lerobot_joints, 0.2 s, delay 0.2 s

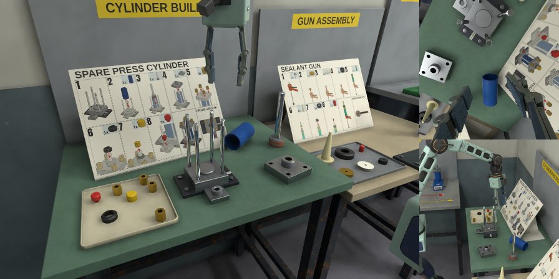R joints -20 27 -4 91 -7 56 64, 564 124 258, 14 -9 -99, 69 72 3, 61. Torso joints 387. Base. Camera -9 458 400, 80 -40 -44, -45 -89 -1
{"j1.pos": -19.7, "j2.pos": 26.9, "j3.pos": -3.7, "j4.pos": 91.1, "j5.pos": -6.9, "j6.pos": 56.3, "j7.pos": 63.8, "grip.pos": 44, "t1.pos": 386.8, "forward.pos": 0.0, "left.pos": 0.0, "turn_left.pos": 0.0}

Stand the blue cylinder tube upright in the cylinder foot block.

{"j1.pos": -22.8, "j2.pos": 33.4, "j3.pos": -11.4, "j4.pos": 96.9, "j5.pos": -14.3, "j6.pos": 38.8, "j7.pos": 75.6, "grip.pos": 49, "t1.pos": 386.8, "forward.pos": -0.1, "left.pos": 0.0, "turn_left.pos": 0.0}
